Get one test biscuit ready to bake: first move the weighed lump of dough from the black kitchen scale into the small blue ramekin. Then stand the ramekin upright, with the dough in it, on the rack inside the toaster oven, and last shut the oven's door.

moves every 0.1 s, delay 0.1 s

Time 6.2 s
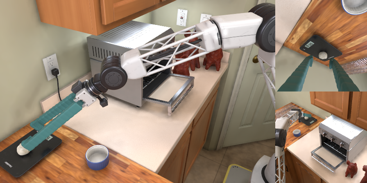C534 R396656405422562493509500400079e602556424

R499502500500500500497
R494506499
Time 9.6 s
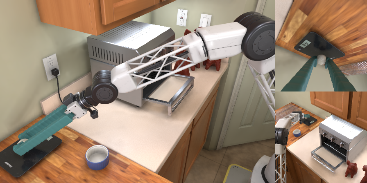C534 R385663402419558492510500400036e592562423

R506484501
R503493500
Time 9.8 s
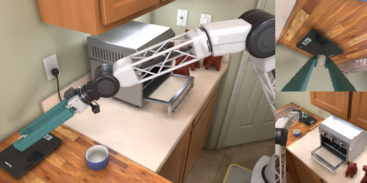C534 R387658403420559492510500400031e595560423

R501497500500500500504
R500499500
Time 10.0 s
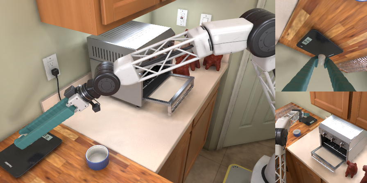C534 R387658403420559492510500400027e595560423

hold
hold
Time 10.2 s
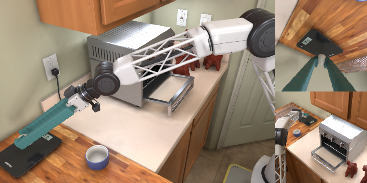C534 R387658403420559492510500400027e595560423

hold
hold
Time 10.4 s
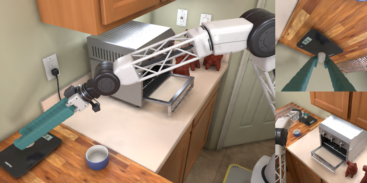C534 R387658403420559492510500400035e595560423

hold
R500500500500500501529
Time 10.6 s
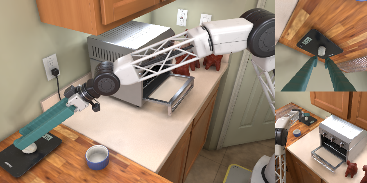C534 R387657403420559492510500400035e595560423

hold
hold
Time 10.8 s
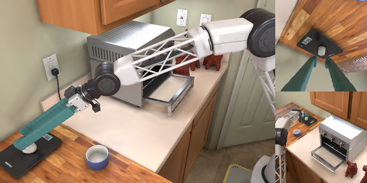C534 R387658403419558492510500400048e595559423

hold
hold
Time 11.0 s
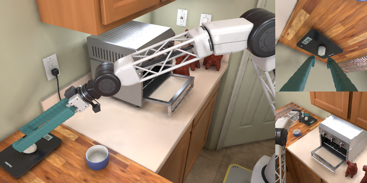C534 R387658403419558492510500400062e595559423

hold
R501502501
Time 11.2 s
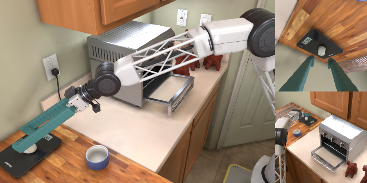C534 R387658403419558492510500400064e595559423

R501509501
R501516501
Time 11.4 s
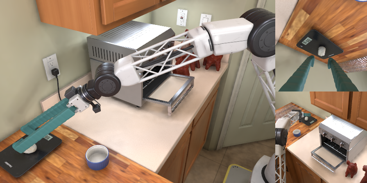C534 R388658403419558492510500400064e595559423

R500521502
R500521502
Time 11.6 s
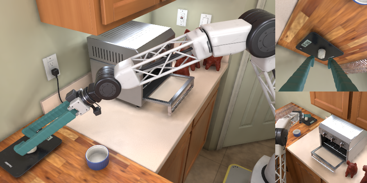C534 R388662403419558492510500400064e595560423

R500520502
R501515501
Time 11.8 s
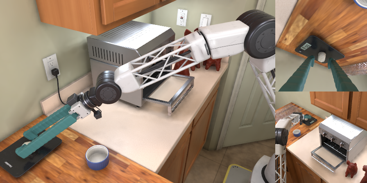C534 R388667403419558492510500400064e594561423

R501507501
R501502500
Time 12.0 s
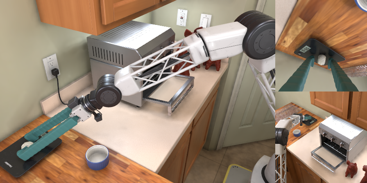C534 R388670404419558492510500400064e593561423

hold
R500500500500500499461
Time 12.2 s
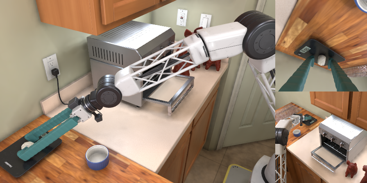C534 R388670404419558492510500400064e592561423

hold
hold
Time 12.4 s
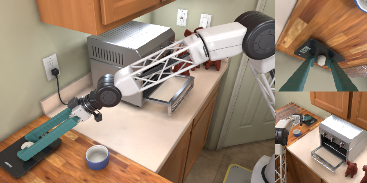C534 R388670404420559492510500400064e592562423

hold
hold
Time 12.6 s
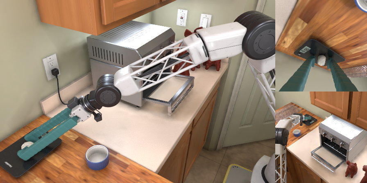C534 R388670404420559492510500400050e592562423

hold
hold
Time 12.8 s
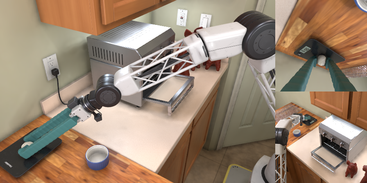C534 R388670404420559492510500400037e592562423

hold
hold
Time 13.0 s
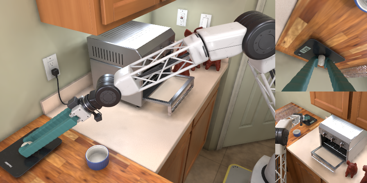C534 R388670404420559492510500400027e592562423

hold
R501498500
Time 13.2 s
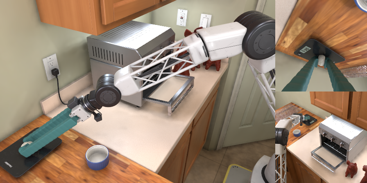C534 R388670404420559492510500400026e592562423

R504491500
R507482501
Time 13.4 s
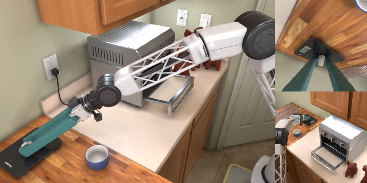C534 R388669404420559492510500400026e592561423

R509476501
R509476501
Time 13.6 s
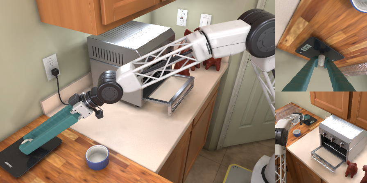C534 R390664404420559492510500400026e596559424

R508479501
R506485501
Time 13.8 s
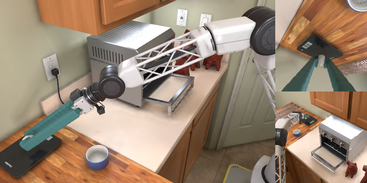C534 R392660404419559492510500400026e598558424

hold
R501497500
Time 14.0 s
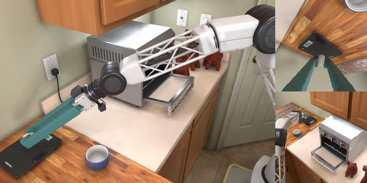C534 R393658404420559492510500400026e600557424

hold
hold
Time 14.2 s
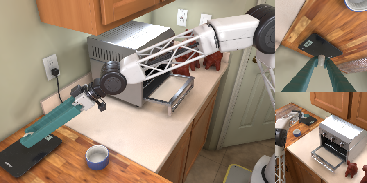C534 R393658404420559492510500400026e600557424

R500500500500500500497
R500500500500500500496
R507496499500500501509
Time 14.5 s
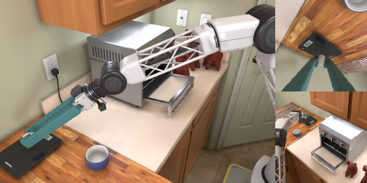C534 R393658404420559492510500400026e600557424

R518491498500499502500
R531485496500499503500
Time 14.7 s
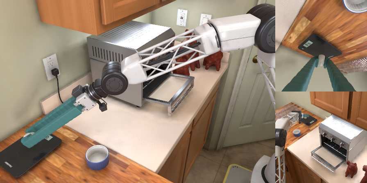C534 R394657404419558492510500401023e601556424

R540485494500499503500
R547485492500499503500
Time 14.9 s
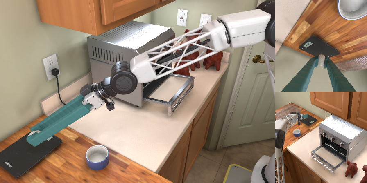C534 R402654403417556491511500401025e607552424

R550488493500499503500
R551493492499499503500
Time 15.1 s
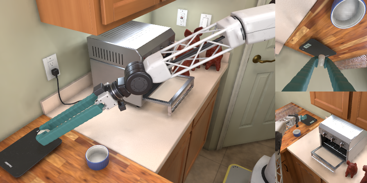C534 R412650401416553490512500401025e617548424

R552497492499499503500
R552500491500498502500
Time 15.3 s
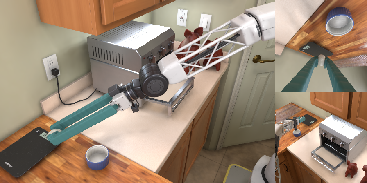C534 R423649400414549490512500401025e627543425

R551502490500498502500
R548504490499498502500
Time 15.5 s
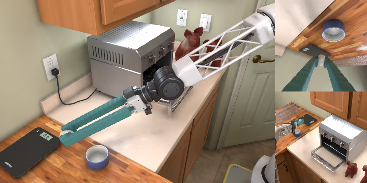C534 R434649398412547489513501401025e637540425

R543505491499498501500
R536506493500498501500
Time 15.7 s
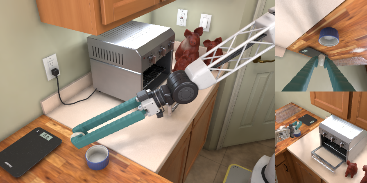C534 R445650397411544487514500401025e645537426

R529505494
R521504495500499500500
